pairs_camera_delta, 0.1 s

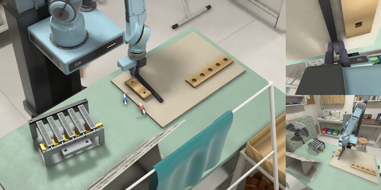R -26 -95 1866, -3 66 75, -81 42 -40, 13. Camera 1369, 3 -66 -75

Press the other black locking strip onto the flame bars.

position x=+5 y=-4 z=+1 grip=-13
